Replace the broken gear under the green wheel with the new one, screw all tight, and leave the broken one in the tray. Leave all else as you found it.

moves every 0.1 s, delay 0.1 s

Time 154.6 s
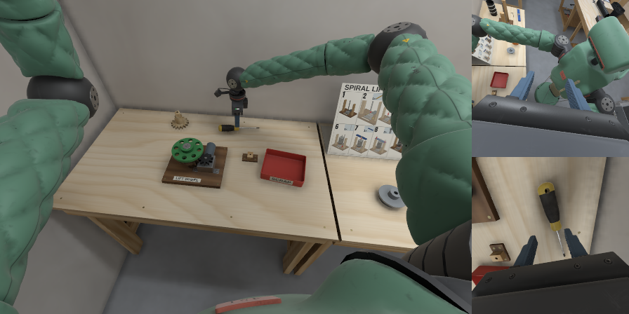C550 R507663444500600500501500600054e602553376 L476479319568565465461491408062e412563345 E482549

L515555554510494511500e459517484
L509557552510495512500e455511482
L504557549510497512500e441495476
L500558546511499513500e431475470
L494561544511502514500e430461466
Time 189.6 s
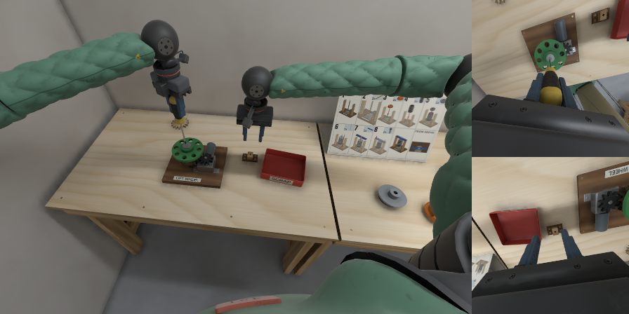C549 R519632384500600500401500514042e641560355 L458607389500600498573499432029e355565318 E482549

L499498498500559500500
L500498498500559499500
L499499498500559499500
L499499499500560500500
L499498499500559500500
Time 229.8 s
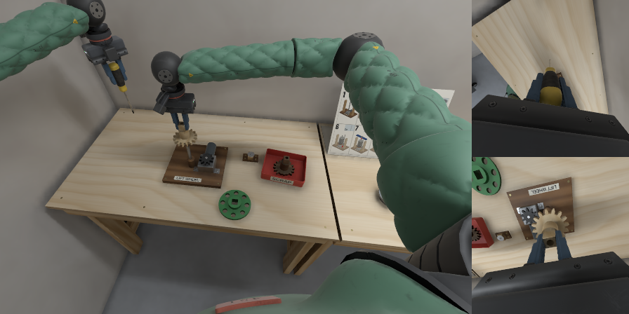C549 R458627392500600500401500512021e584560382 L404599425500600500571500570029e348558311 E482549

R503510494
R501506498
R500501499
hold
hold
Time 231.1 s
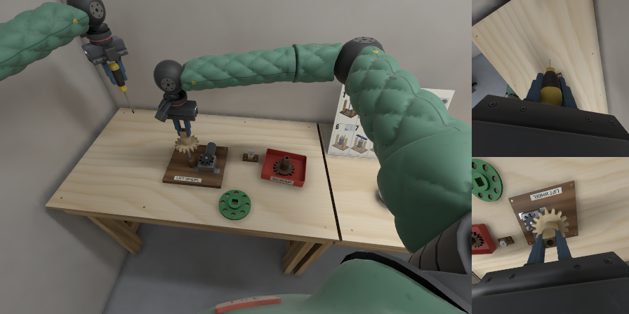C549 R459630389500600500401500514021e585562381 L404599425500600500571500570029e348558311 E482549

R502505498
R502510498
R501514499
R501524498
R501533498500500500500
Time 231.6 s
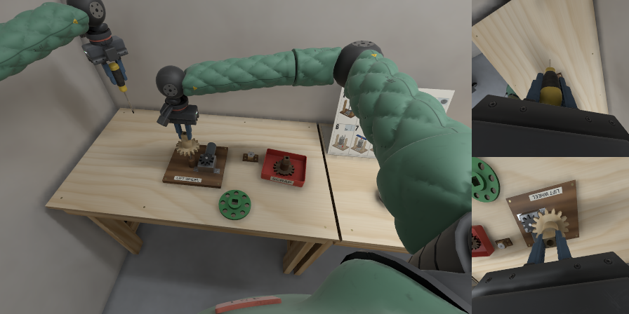C549 R460635389500600500401500514021e585564381 L404599425500600500571500570029e348558311 E482549

R501533499
R501527499
R501518499
R501512498
R501506498
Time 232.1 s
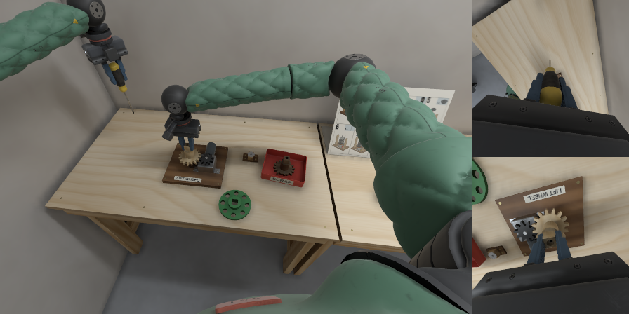C550 R460650389500600500401500514021e584572380 L404599425500600500571500570029e348558311 E482549

hold
hold
R502499498500500500523
hold
hold
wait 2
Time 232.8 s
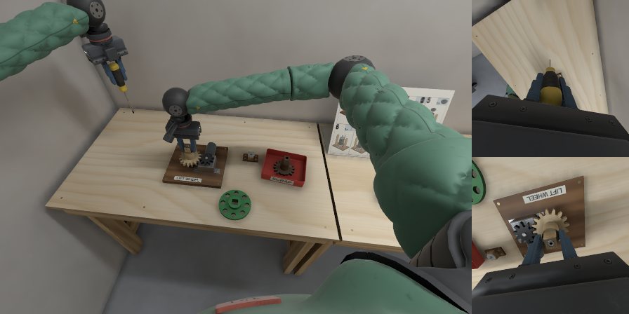C549 R460651389500600500401499514044e585573379 L404599425500600500571500570029e348558311 E482549

hold
R500498500
R500495500
R500490499e494494502
R501484499e495493502
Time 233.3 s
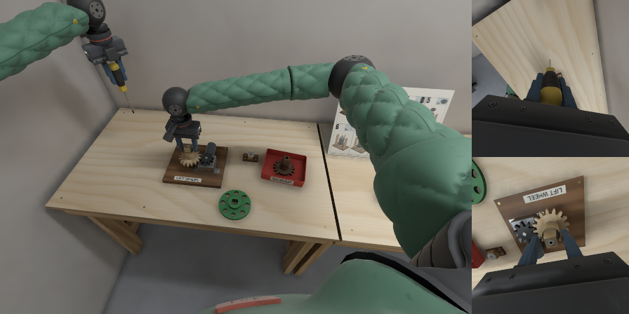C549 R460650389500600500401500514044e584573380 L404599425500600500571500570029e348558311 E482549

R502480498500500500520
R508478492
R515479484
R527485473
R537493464
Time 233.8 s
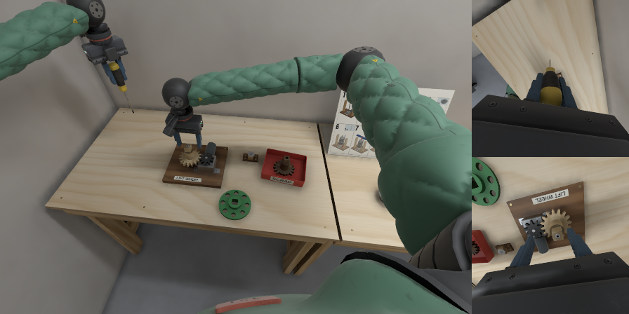C550 R464641385500600500401500514064e588567380 L404599425500600500571500570029e348558311 E482549

R541502460
R541507459
R540514460e531507489
R538519461
R537524462
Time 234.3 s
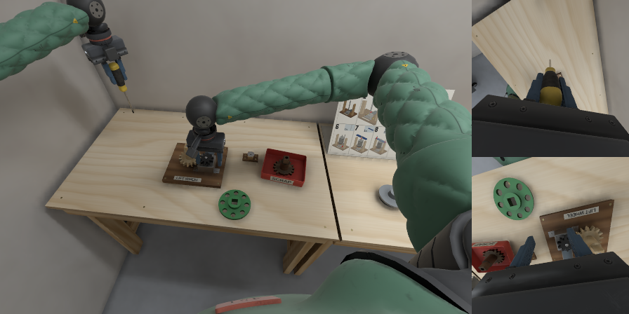C549 R483644365499600501401499514064e606568374 L404598425500600500571500570029e348558312 E482549

R536526463
R536528463
R533528466
R524527475
R513525486
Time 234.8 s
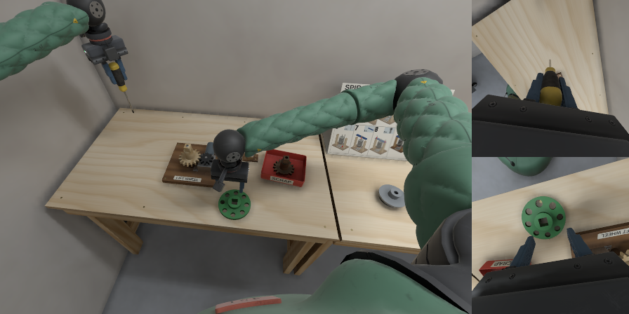C549 R500658346499600500401499514064e621576366 L403598425500600500571500570029e348558312 E482549

R504515495
hold
hold
hold
hold
hold
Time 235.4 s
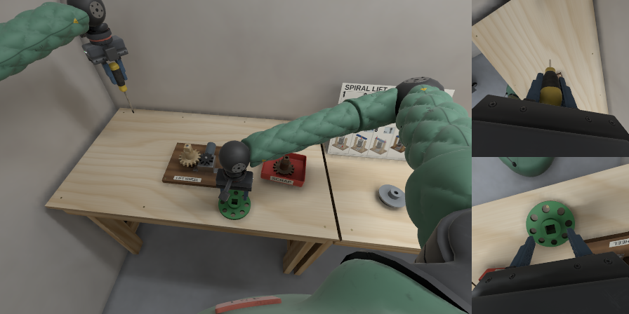C549 R503664344500600500401500514064e624580364 L404598425500600500571500570029e348558312 E482549

R499499499
hold
hold
hold
R500513499500501499500e494505502
R500526499e492511501
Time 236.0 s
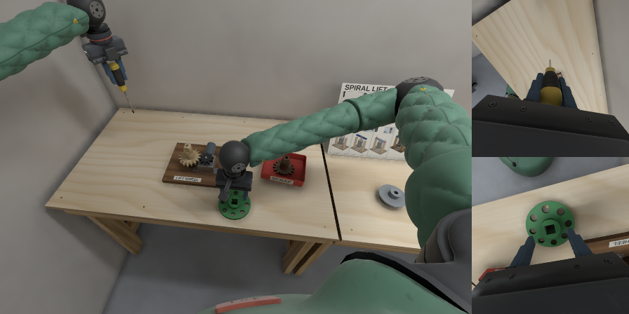C549 R502664344500600500401500514064e623580364 L404598425500600500571500570029e348558312 E482549

R500529499
R500520499
R500510499
hold
hold
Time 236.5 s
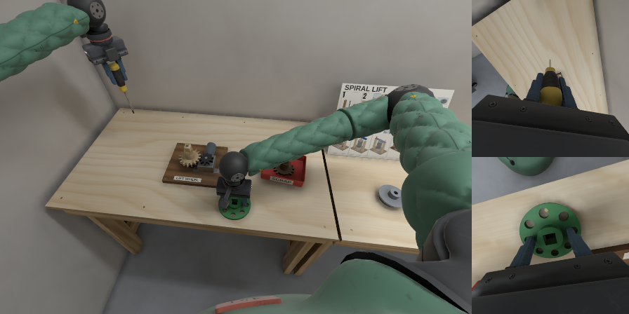C549 R502675345500600500401500515064e621585363 L404599425500600500571500570029e348559312 E482549

R500498499500500500460
R500499499500500500460
R500499499500500500460
R500499499500500500490
R500499499500500500490
R500499499500500500490
hold
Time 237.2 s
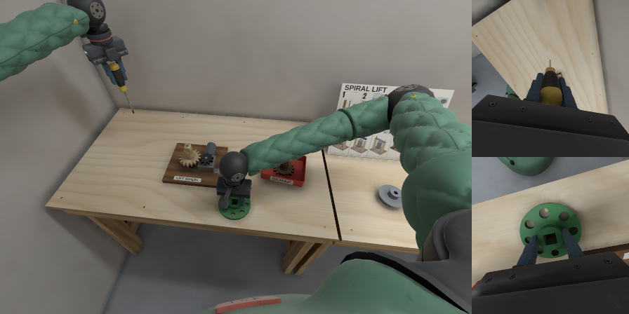C549 R502675345500600500401500515047e621585363 L403599425500600500571500570029e348559312 E482549

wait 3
R498486500
R495472503
R487460511
R479456518
R474455524e478477516
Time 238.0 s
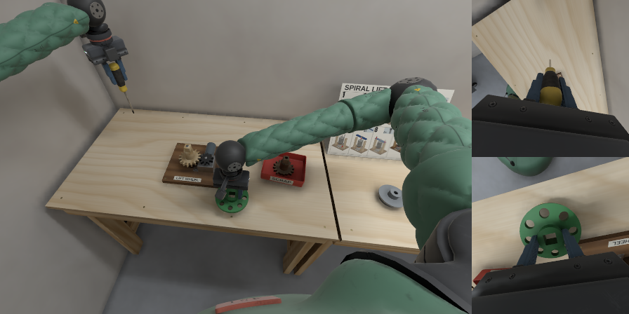C549 R499664348500600500401500515047e621581365 L403599425500600500571500570029e348559312 E482549

R471456526e475478516
R470457528e474480515
R469459528e472482514
R468464531e470483514
R465472532e467486514
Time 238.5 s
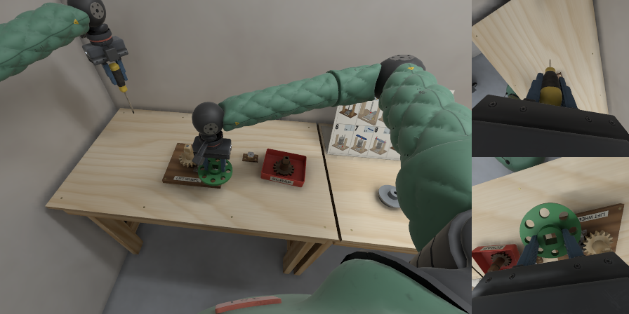C549 R485643363501600500401501515047e610570372 L404599425500600500571500570029e348559311 E482549

R462480536e462493513
R460487538e459497512
R459493539
R462496536
R471501527
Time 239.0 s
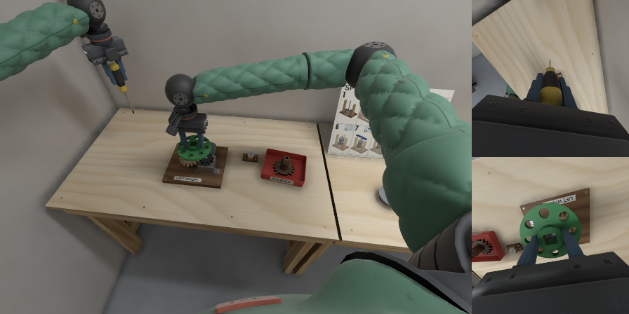C549 R466636382501600499401501515047e593564379 L404599425500600500571500570029e348558311 E482549

R483507516
R493511507
R499510502
R501505499
hold
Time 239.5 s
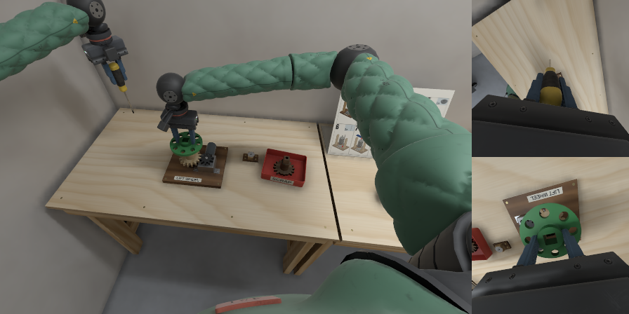C549 R459640389501600500401501515047e584566381 L404599425500600500571500570029e348558311 E482549

hold
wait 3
R502498499
hold
hold
hold
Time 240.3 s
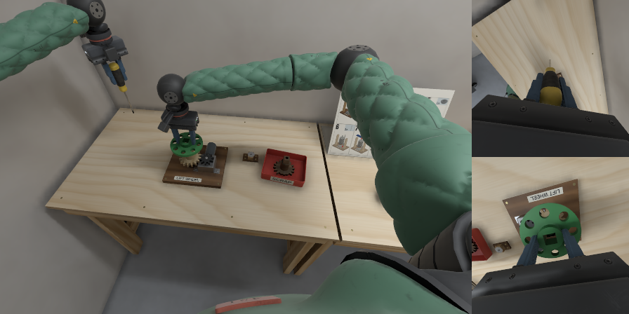C549 R459640389501600500401501515047e584567381 L404599425500600500571500570029e348558311 E482549

R501501500
R502503500501499501500
R502505500
R501506499
R501508499
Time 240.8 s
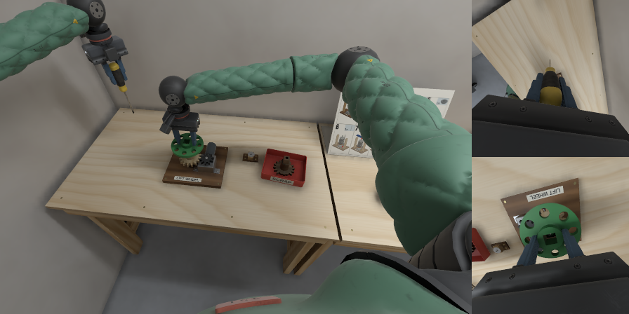C549 R460642389500600501401500514047e585568380 L404599425500600500571500570029e348558311 E482549

R501510499
R501511499
R501511499
R501507499
hold
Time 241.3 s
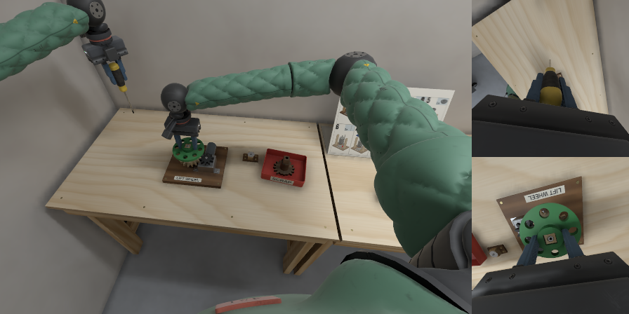C549 R460648389500600500401500514047e584571380 L404599425500600500571500570029e348558311 E482549

hold
R500500499500500500515
hold
hold
hold
R501494499
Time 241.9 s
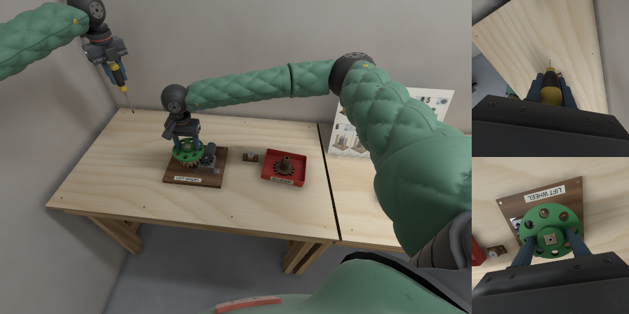C549 R459648389500600500401500514062e584571380 L404599425500600500571500570029e348558311 E482549

R501487498
R508480500500500500480
R520475503
R536478507
R550488509
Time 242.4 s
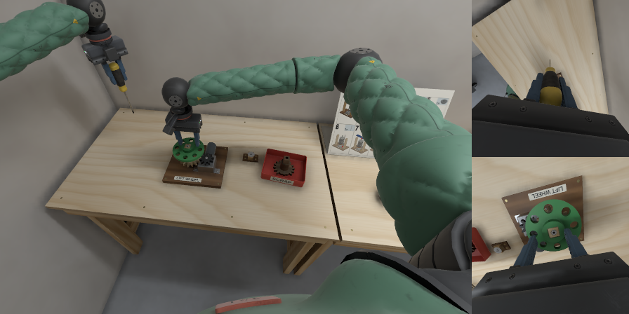C549 R463642390500600501401500514043e588568380 L404599425500600500571500570029e348558311 E482549

R560499512e549495487
R562506512
R560511512
R559519511
R555523510
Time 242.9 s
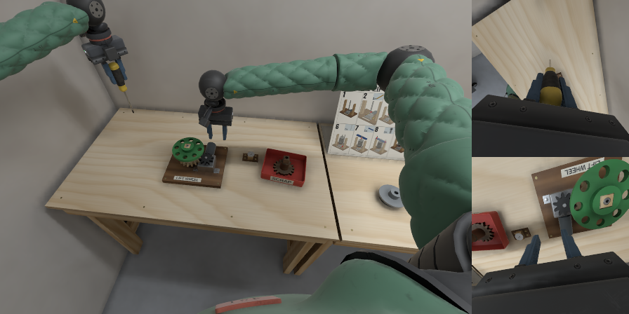C549 R491641395500600501401500514042e614564371 L404598425500600500571500570029e348558311 E482549

R556525511
R551526510500499500500
R544527508e524508484
R530526505e512507491
R513519502
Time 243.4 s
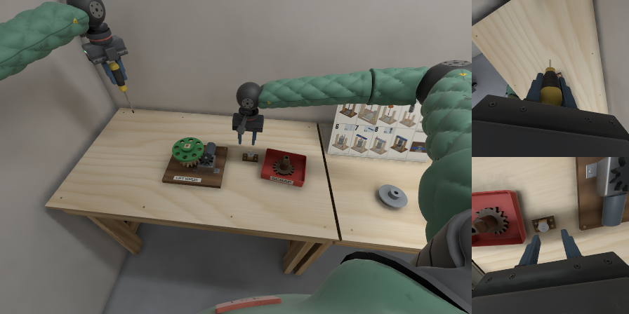C549 R518655400499600500401499513042e634568359 L403598425500600500571500570029e347558311 E482549

R503511500
R498504498
hold
hold
hold
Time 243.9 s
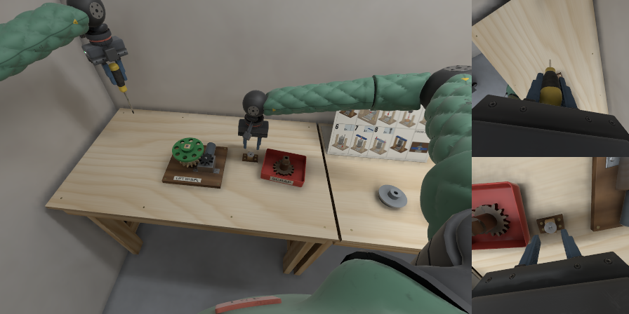C549 R521661401500600500401500513042e636570358 L403599425500600500571500570029e348559311 E482549

hold
R499498499
R498498499
hold
R498498499
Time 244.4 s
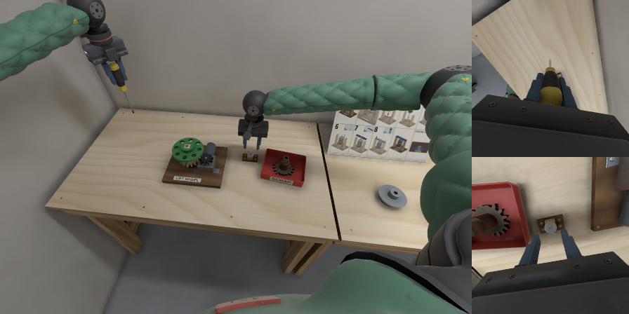C549 R521661401500600500401500513042e635570358 L403599425500600500571500570029e347558311 E482549

hold
hold
R501513498
R501526498500501499500
R501528498
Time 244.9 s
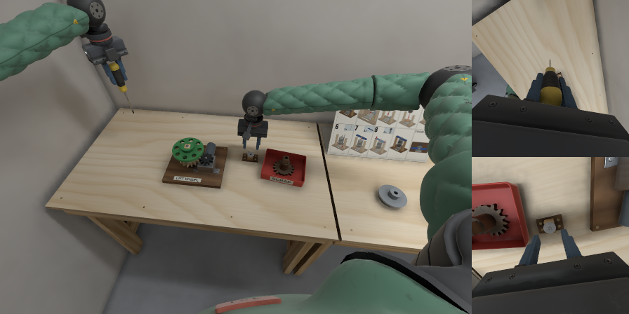C549 R521663401500600500401499513042e635570358 L403599425500600500571500570029e348559312 E482549

R500519499
R500510499
R499502499
hold
R499498498500500500460
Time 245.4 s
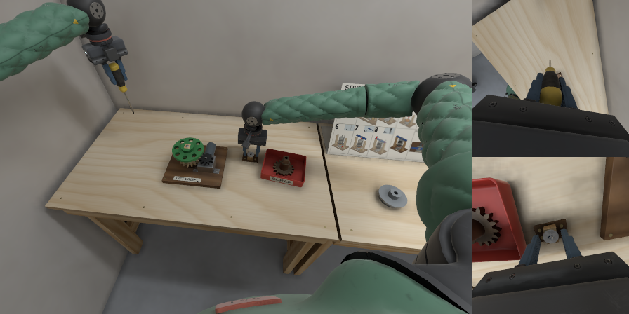C549 R521672401500600500401500514042e633575358 L403599425500600500571500570029e348558311 E482549

R499498499500500500460
R499498499500500500460
R500498499500500500468
hold
hold
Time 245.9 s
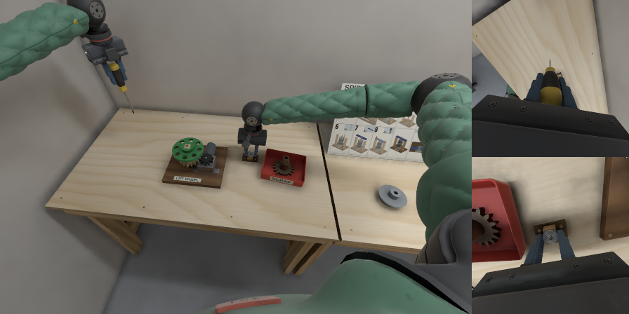C549 R521672401500600500401500514028e633575358 L403599425500600500571500570029e348558311 E482549

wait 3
R499495499
R499491499
R499486499
R498482498
R491472497e492491507
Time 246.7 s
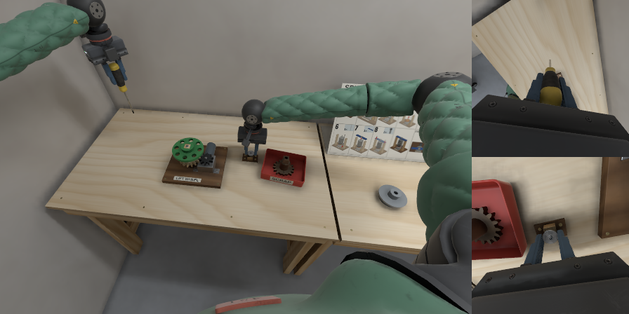C549 R521670401500600500401500514028e634574358 L403599425500600500571500570029e348558311 E482549

R482463495e486489511
R468462492e475490517
R456464489
R450465488
R449466488
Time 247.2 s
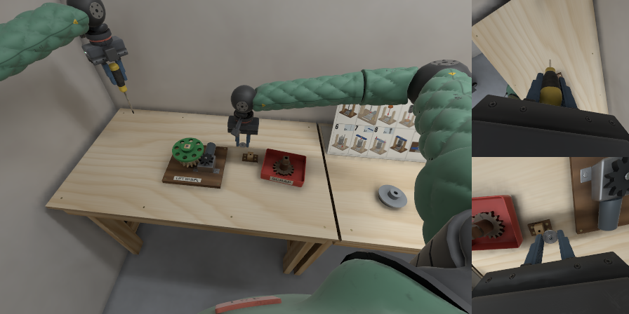C549 R509654399500600500401500514028e627568364 L403599425500600500571500570029e347559311 E482549

R450467488
R449468488
R447473487e447494521
R446479487
R444484488
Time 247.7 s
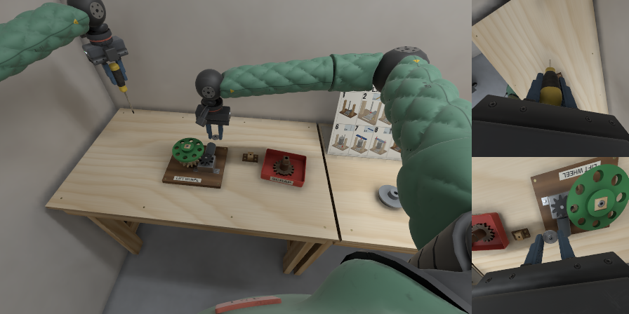C549 R483638393501600500401501514028e607564374 L404599425500600500571500570029e348558311 E482549

R446491488
R459503490
R474513492
R490516496
R498513498
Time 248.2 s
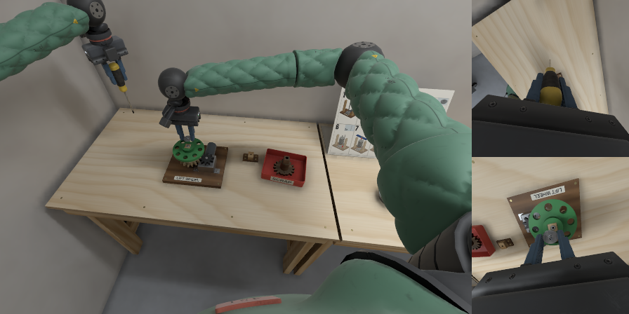C549 R460637389501600500401501514028e586565380 L404599425500600500571500570029e349558311 E482549

R502507500
hold
hold
hold
hold
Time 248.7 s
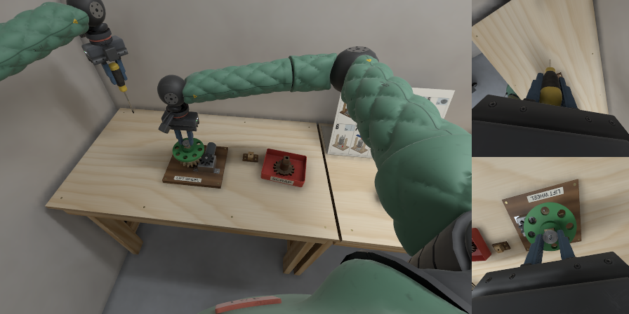C549 R459641389500600500401500514028e584568380 L404599425500600500571500570029e348558311 E482549

hold
R502498499
hold
hold
R501499500
hold
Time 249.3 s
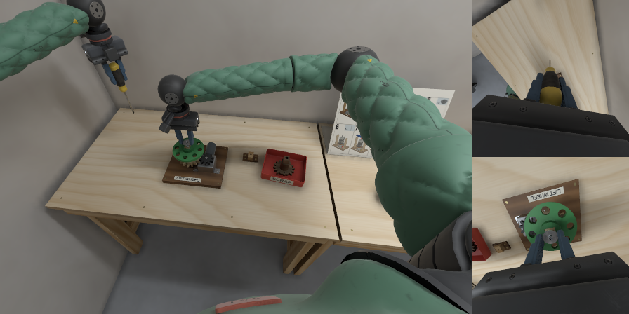C549 R460641389500600500401500514028e584568380 L404599425500600500571500570029e348558311 E482549

hold
R500500499
R500502499501499500500
R500504499
R501503499
R501502499
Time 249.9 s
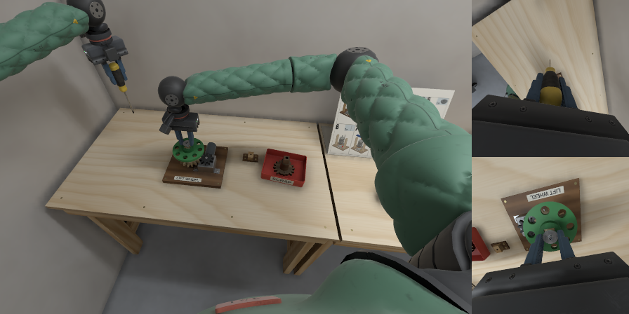C549 R459642389500600501401500513028e584568380 L404599425500600500571500570029e348558311 E482549

hold
hold
hold
R501502499
R501504499
R501503499
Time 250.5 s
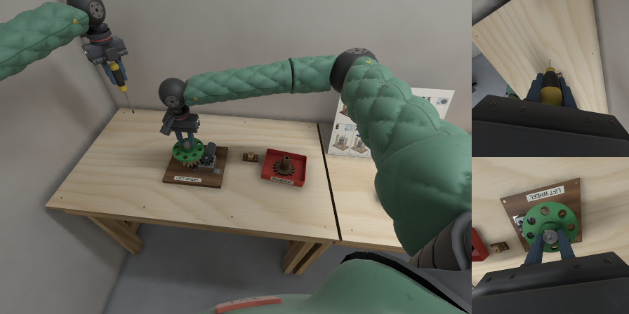C549 R459643389500600501401500513028e584569380 L404599425500600500571500570029e348558311 E482549

hold
R501499499
hold
R501499499500500501514
hold
R501499499500500500500
hold
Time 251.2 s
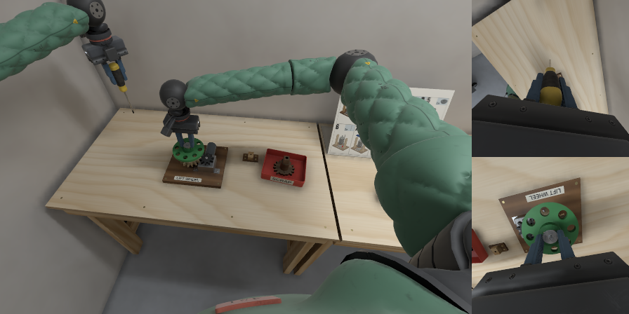C549 R459644389500600500401500513029e584569380 L404599425500600500571500570029e348558311 E482549

R500497499 L503498498500499500500
R501485499499501501500 L513497492500496500500
R503473500495503501520 L525496484500492500500
R509469502485508503500 L538495476500488500500
R514472504475513505500e516507496 L547494471500484499500
